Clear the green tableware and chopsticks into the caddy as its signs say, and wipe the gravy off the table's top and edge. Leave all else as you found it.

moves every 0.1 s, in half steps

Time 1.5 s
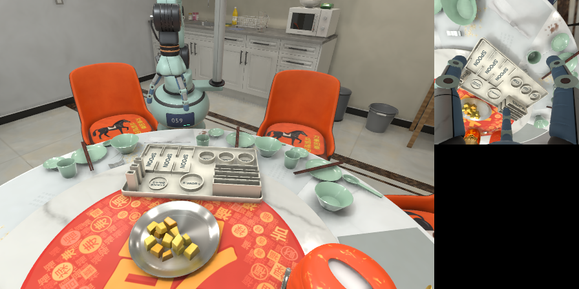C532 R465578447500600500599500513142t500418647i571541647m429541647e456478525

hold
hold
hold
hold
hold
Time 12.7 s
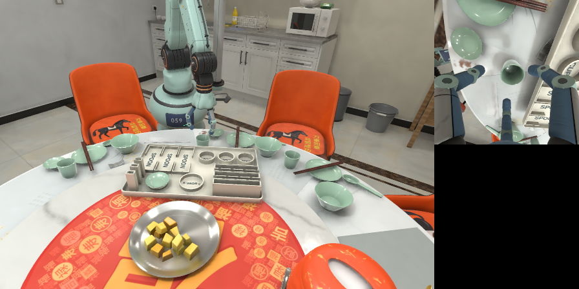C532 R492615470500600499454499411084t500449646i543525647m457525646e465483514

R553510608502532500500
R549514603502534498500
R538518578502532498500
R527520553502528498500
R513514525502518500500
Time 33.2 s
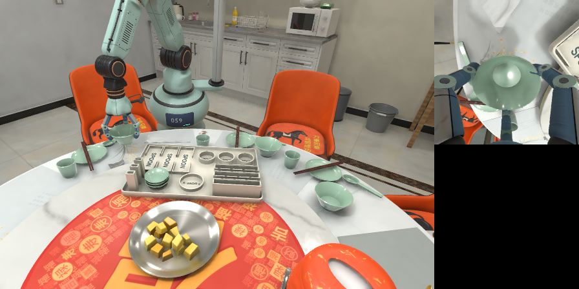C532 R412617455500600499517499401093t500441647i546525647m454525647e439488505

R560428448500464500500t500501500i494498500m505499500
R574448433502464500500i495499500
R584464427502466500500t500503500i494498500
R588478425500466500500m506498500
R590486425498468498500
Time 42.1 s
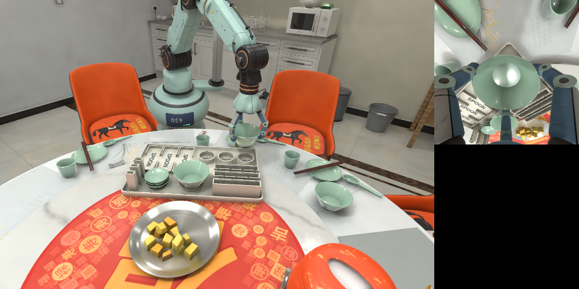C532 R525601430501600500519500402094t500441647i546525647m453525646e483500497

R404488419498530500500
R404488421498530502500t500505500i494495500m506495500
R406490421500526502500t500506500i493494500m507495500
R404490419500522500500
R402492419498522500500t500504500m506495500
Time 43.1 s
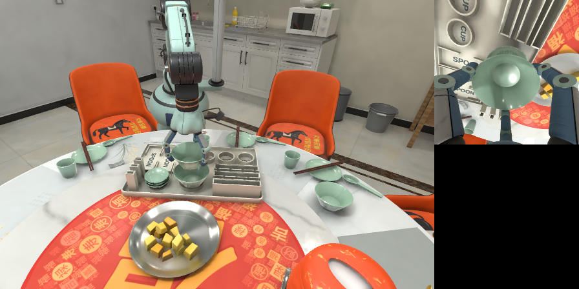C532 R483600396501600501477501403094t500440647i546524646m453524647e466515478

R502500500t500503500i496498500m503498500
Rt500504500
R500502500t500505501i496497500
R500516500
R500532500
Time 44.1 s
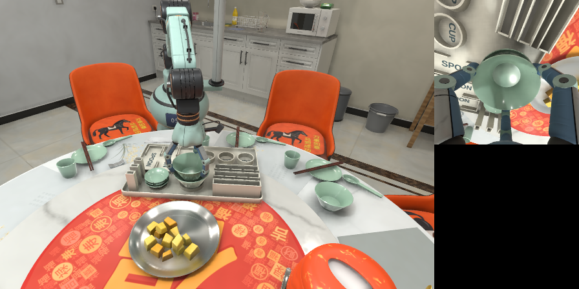C532 R483610395500600500477500403094t500440647i546524647m453524647e467518476

hold
Rt500504501i495496500m504497500
hold
Rt500503500i497497500m503498500
R500498500t500501500i499499500m501499500
Rt500499500i501501500m499501500
R500496500t500497500i503502500m497502500
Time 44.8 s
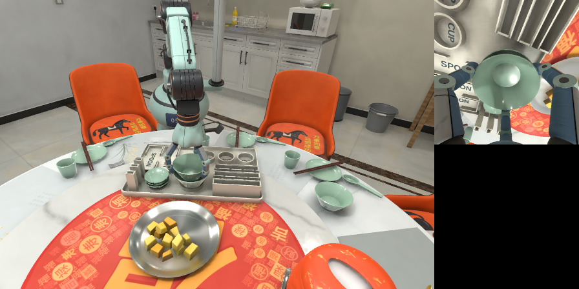C532 R483610395500600500477500403096t500439647i547525647m453524647e467518476

Rt500495500i504502500m496503500
R500496500t500488499i513509500m487509500
Rt500493499i513509499m487510499
R500498500t500499499i507506499m493506499
R500498500t500503500i501502499m499502499
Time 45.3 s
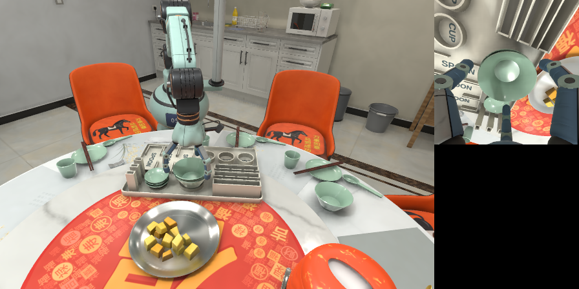C532 R483609395500600500477500403123t500430646i561534646m439534646e466517476

Ri498500500m502500500
R500498500
hold
hold
hold
R500480500t500511500i489494500m511493500
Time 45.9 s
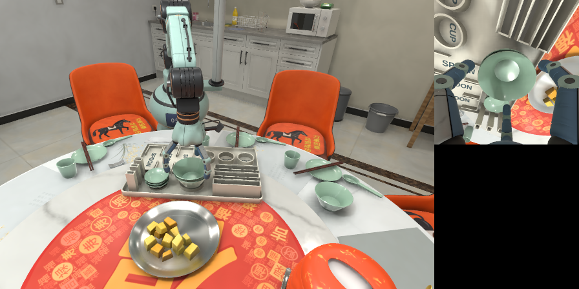C532 R483609395500600500477500403121t500432646i559534646m441534646e466517476

R502456502
R512434513t500509500i489494500m511494500
R527426527t500505500i489494500m511494500
R552436550t500504500i489494500m511494500
R573454572t500506500i490494500m511494500
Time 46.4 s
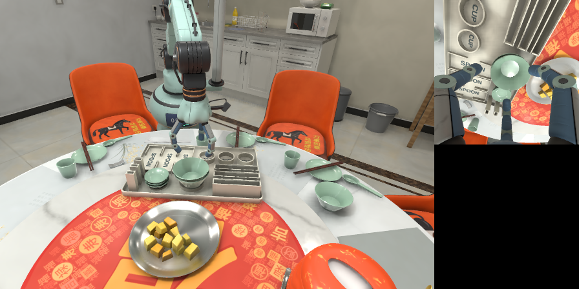C532 R487594400500600499477499403089t500444646i544525646m456525646e468508483

R587468582502498500500t500508500i490494500m510494500
R587478582t500509500i490494500m510494500
R587482582t500512500i490494500m510494500
R587484584t500512500i491495500m509495500
R589486586t500512500i496497500m504497500
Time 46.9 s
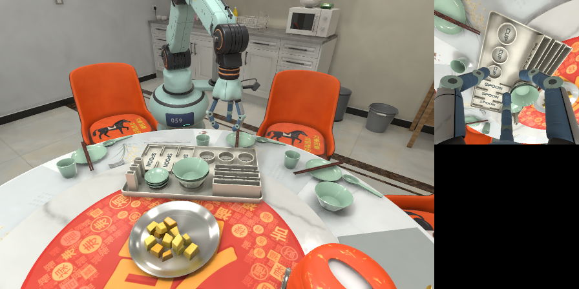C532 R510587422500600499478499402056t500458646i529517647m472517646e475496498

R589486586t500512500i497498500m503498500
R587488582t500502500i495497499m505497499
R589486584502498500500t500503500i499499500m501499500
R587486584t500503499i496498499m504498499
R589488586t500509498i492496497m508496497
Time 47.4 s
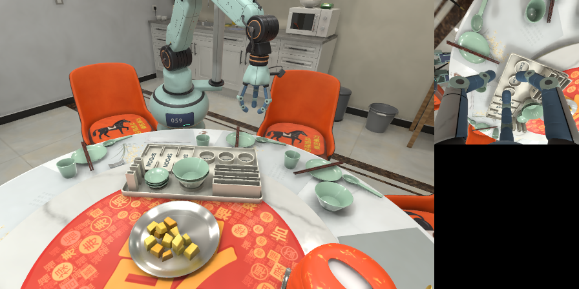C532 R536583448499600500479500402039t500470646i523513646m477513646e481490508

R587498582t500501500i499499500m501499500
R587512582t500499501i504502501m496502501
R582534577500498498500m494503502
R573558570
R557584556
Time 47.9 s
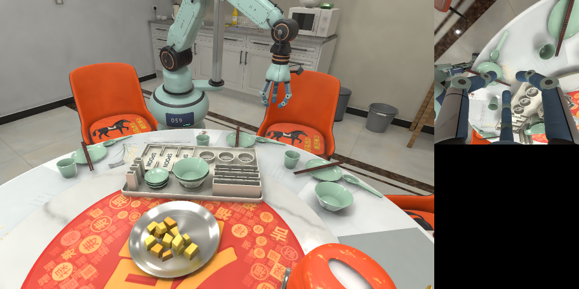C532 R559589470499600499480499402039t500472647i524514646m476513646e492492513

R541600539
R523608521502498498500
R509608511
R502582504
R500556502
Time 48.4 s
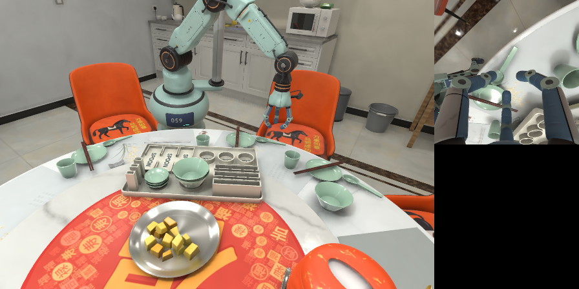C532 R565616476500600500480500402040t500472647i524514646m476514647e503502509

R500526500
R500508500
hold
hold
R500522498
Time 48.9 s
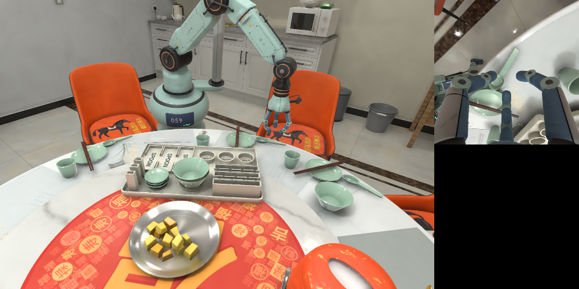C532 R565620476500600500480500402040t500472647i524514646m476514647e504504508

R500546496500502500500
R502556498
R502554498
R500546498
R500538498
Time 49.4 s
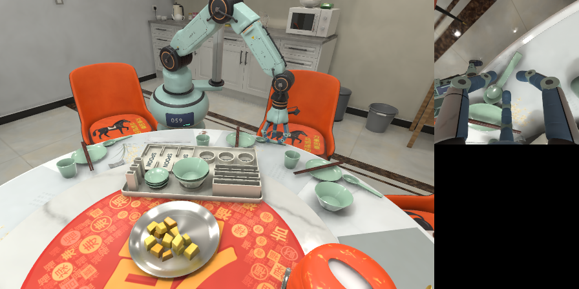C532 R565633475500600500479500402040t500472647i524514646m476514647e509511505

R500522500
hold
hold
hold
Rt500505500i496498500m504498500
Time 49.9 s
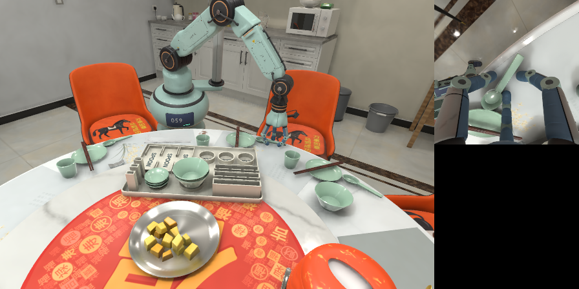C532 R565636475500600500479500402040t500472647i524514646m476514647e510512504

hold
Rt500505500m504498500
Rt500505500i496498500m504498500
Rt500505500m504498500
Rt500505500i496498500m504497500
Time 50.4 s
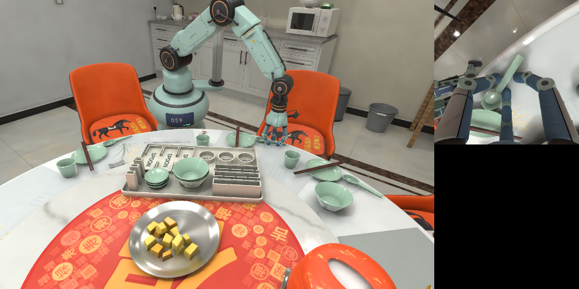C532 R565636475500600500479500402026t500480647i519511646m481511647e510512504

Rt500505500i496498500m504497500
Rt500503500i496498500m504497500
Rt500499500i496497500m501500500
Rt500499499i496497500
Ri495496499
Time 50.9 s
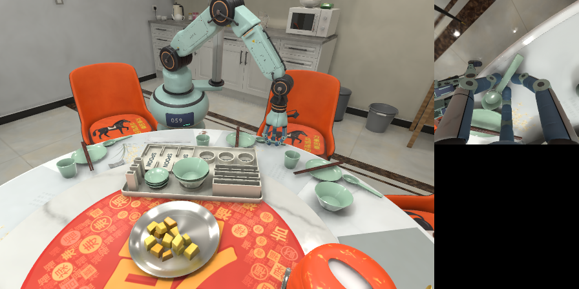C532 R565636475500600500479500402020t500481647i514509647m484510647e510512504

Ri495496500
Rt500503499i497498498m504497498
Rt500507498i494496496m508495496
Rt500510496i490494493m512493494
Rt500510496
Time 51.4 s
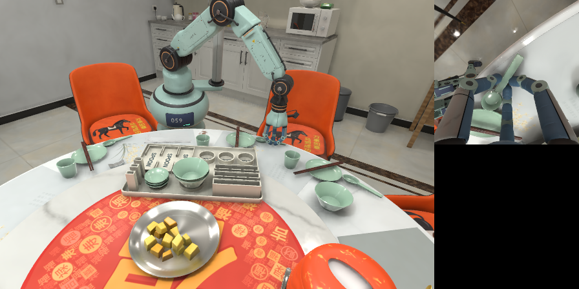C532 R565636475500600500479500402011t500482647i508508644m491507644e510512504

R500496500
R500476500i495494497
R496454498500496500500m504495497
R472438487500472500500
R446432472500450500500
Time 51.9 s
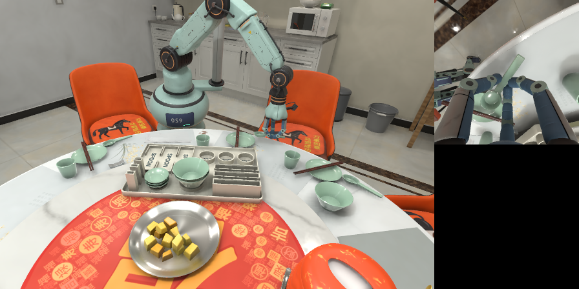C532 R561625473501600500494500400010t500482647i507507644m492507644e505507506

R421442459500444502500
R406460453500450502500
R397470448500454502500
R395474446500456502500
R395478446500454502500
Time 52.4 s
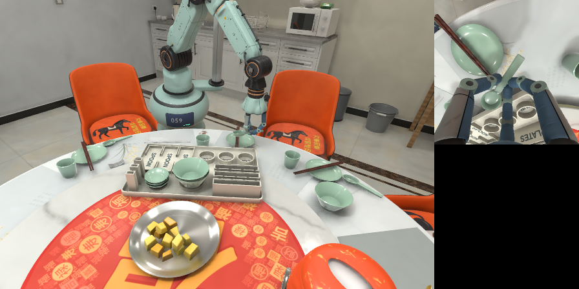C532 R538616461500600500534500406010t500482647i507507644m492507644e488496505

R395482446500448500500
R393482447498442500500
R395482448498440502500
R393482447498442502500
R393484447500448502500
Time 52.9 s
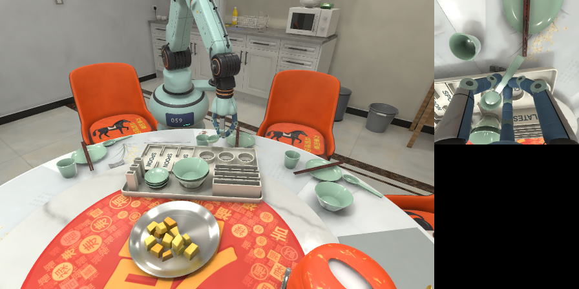C532 R506610445501600500579499439010t500482647i507507644m492507644e474491503

R393486445500452502500
R397490446500454502500
R399502448498450502500
R401514452498444502500
R431528464498452502500
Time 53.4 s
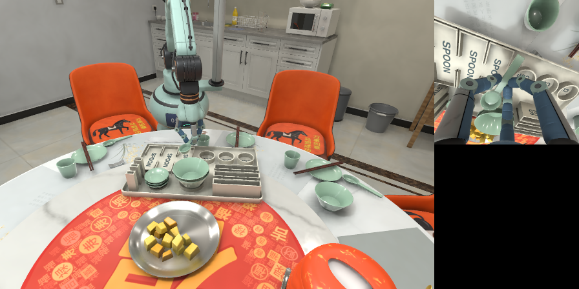C532 R479611431501600500598499482010t500482647i507507644m492507644e464493498

R461534481498464502500
R485524492498480502500i496493497
hold
hold
hold
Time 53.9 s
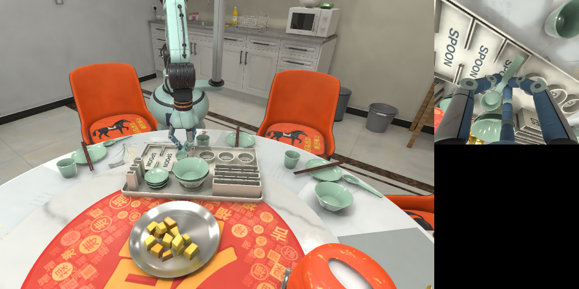C532 R476615429500600500600500494010t500482647i507507644m492507644e462496494

R500516500
R498534498
R498538498
R500530500
R500516500
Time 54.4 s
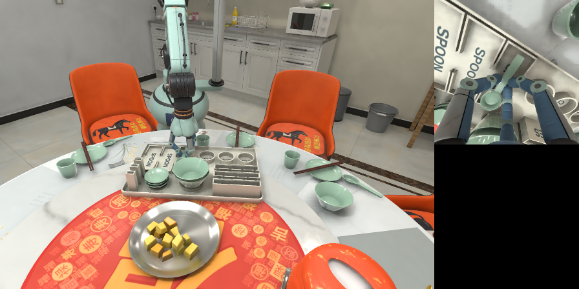C532 R475622429500600500600500494010t500482647i507507644m492507644e463499491

hold
Ri496493496m503494498
R500500500
Rt500507497i497495497m502496498
Rt500503499i499498499m501499499
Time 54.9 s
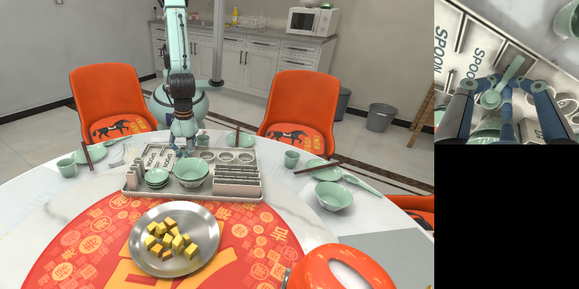C532 R475623429500600499600500494010t500481647i507507644m491507644e463499490

R500498500t500499500i501501501m499501500
Rt500497500i503502501m497502500
R500494500t500496500i504502501m496502500
R500478500i504501500
R500462500t500500499i506502501m496502501
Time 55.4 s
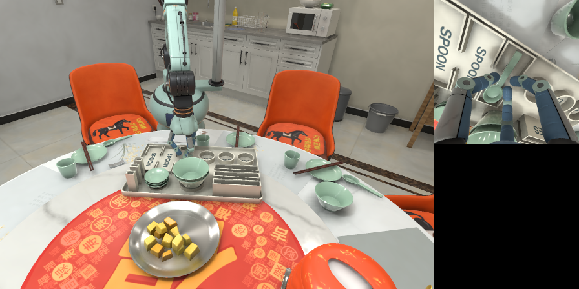C532 R475619429500600499600500494019t500477647i511509645m488509644e463498491

R500456500i507502501m495501502
R500462500t500501500i506501501m495501502
R500478500i504501501m496501501
Ri503500501
hold
R500500500
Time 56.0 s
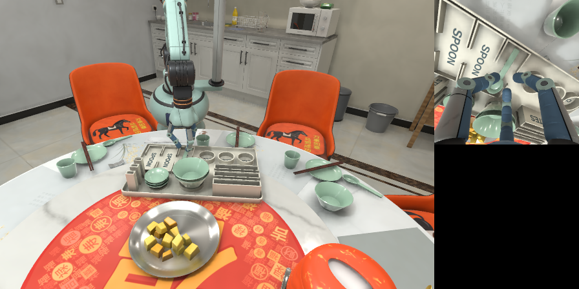C532 R475613429500600499600500494027t500478647i518511647m482511646e462495495

R496498502t500494500i506503500m494503501
R479488513500508500500
R457480525500516500500
R429484543500522500500
R410496557502522500500
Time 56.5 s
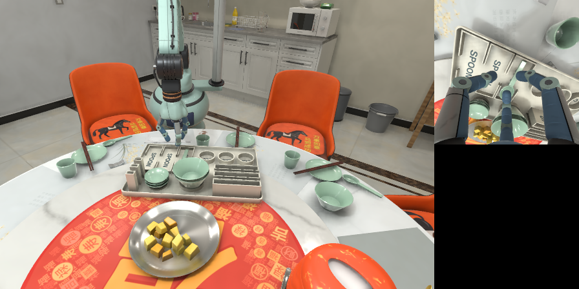C532 R463610436500600499598500482039t500472647i524514647m476514647e458491500

R401502562502520500500
R399506563500520500500
R399508565500522502500
R399510565502524502500
R399510563502524502500
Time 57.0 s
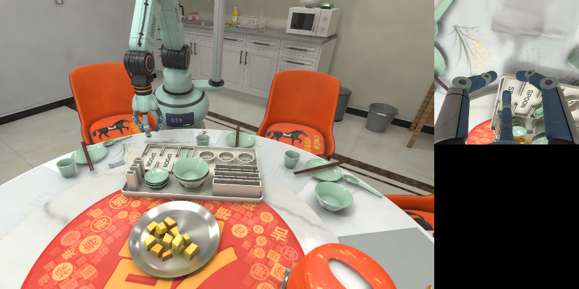C532 R436612453501600500592499462039t500472647i524514647m476514647e449485509

R401512560500524502500
R399512563500522502500
R401512562502518502500
R401516560502520502500
R406520558500522502500
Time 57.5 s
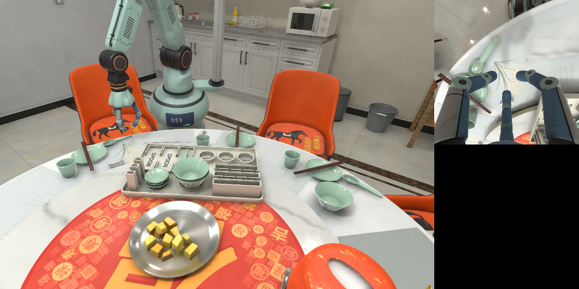C532 R408616469501600500583499444039t500472647i524514647m476514647e440484512

R423524548500520502500
R446524535502518502500
R472516516502512502500
hold
hold
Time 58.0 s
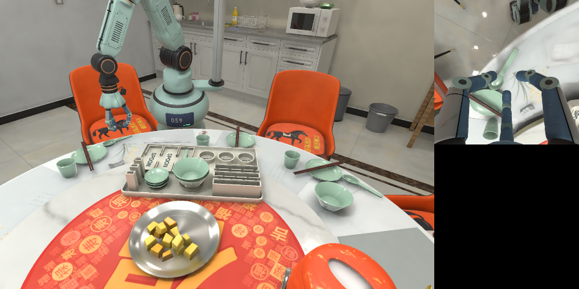C532 R398620475500600500576500435039t500472647i524514647m476514647e433486511

hold
R500524500
R500548498
R500556498
R500552498
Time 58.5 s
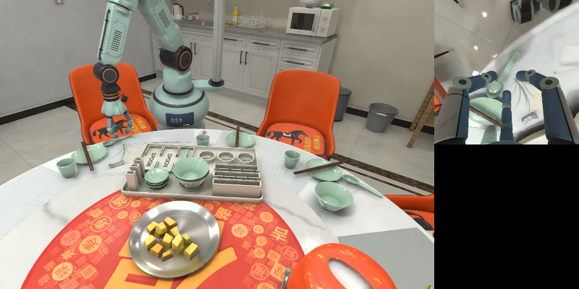C532 R398629475500600500576500435039t500472647i524514647m476514647e430490506

R500546500
R500538500
R502522500
hold
R500500500
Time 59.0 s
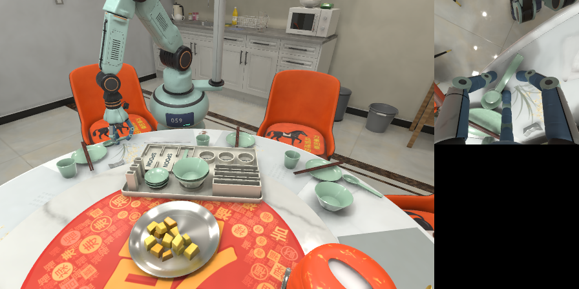C532 R398636475500600500576500435039t500472647i524514647m476514647e426495500

hold
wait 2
Rt500506500i496498500m505497500
hold
Rt500506500i496498500m505497500
Rt500506500i496497500m505497500
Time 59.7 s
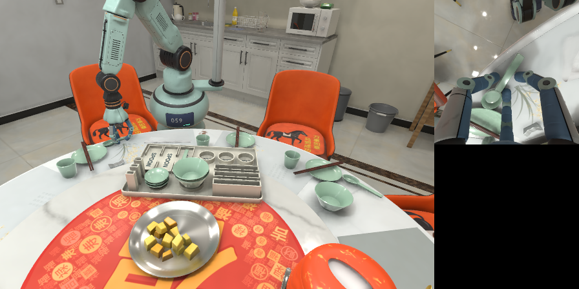C532 R398636475500600500576500435030t500478647i521512647m481511647e426495500

Rt500505500i496497500m505497500
Rt500506500i495497500m505497500
Rt500501500i495497500m505497500
Ri495497499m501499499
Ri494496499
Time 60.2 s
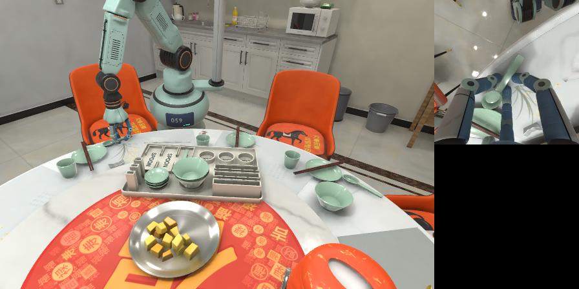C532 R398636475500600500576500435020t500481648i515509647m486509648e426495500

Ri495496499
Ri495496500
Ri495496499
Ri494496499
Rt500504499i497497498m501499500
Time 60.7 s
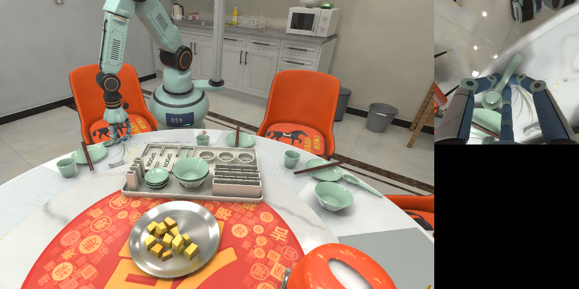C532 R398636475500600500576500435017t500481648i511507648m486509647e426495500

Rt500507497i493495496m505496498
Rt500511495i489492493m510494495
Rt500512495i488491492m511493494
hold
R504488502m506495496
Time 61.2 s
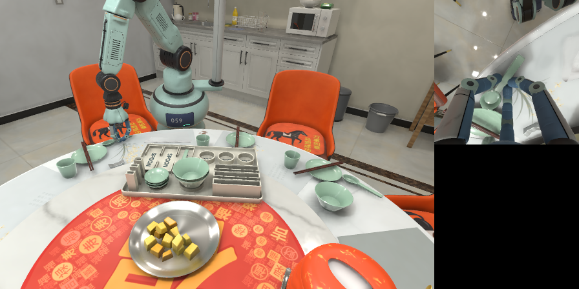C532 R398636475500600500576500435009t500482647i506507645m492507644e426495500

R509468505i492492495m505495497
R521446493500492500500
R535432472500476500500
R552436449500466500500
R566452432500466500500
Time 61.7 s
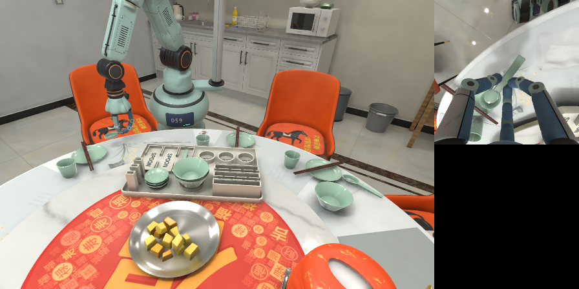C532 R404623471500600500583500445009t500482647i505508646m492507644e436487508

R577466420500468498500
R580476416500472498500i494491495
R581482418500476498500
R583484417500478498500
R583488417498478498500
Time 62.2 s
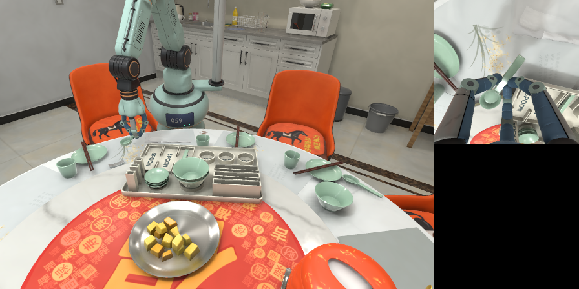C532 R428615448500600501596500471009t500482647i505507646m492507644e445488504

R580492416498474498500
R570498427500472500500
R554508445500474500500
R534510466498480498500
R514506486498490498500
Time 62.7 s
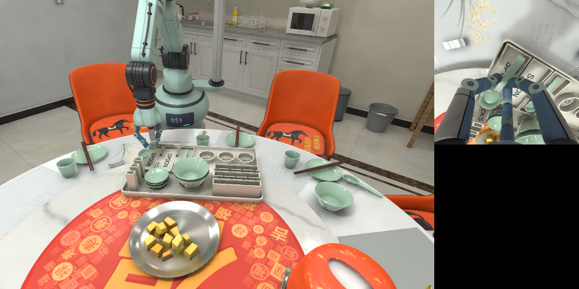C532 R445615431499600501600501492009t500482647i505507646m492507644e451494495

hold
hold
hold
hold
R500518498
